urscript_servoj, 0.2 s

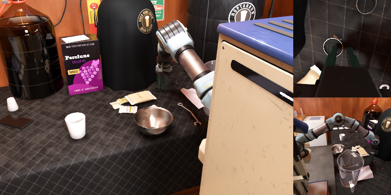R joints 80 60 -30 69 33 53 18, 99 -829 27, -1 -12 -99, -75 66 -7, 23. Torso joints 678. Camera 629 403 716, -29 -82 -49, -94 34 -1
servoj([1.3894, 1.0404, -0.5245, 1.1979, 0.5739, 0.9219, 0.3116])
rq_move(183)
set_torso([0.678])

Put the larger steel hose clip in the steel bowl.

servoj([1.3907, 1.0533, -0.5168, 1.2037, 0.5781, 0.9000, 0.3061])
rq_move(255)
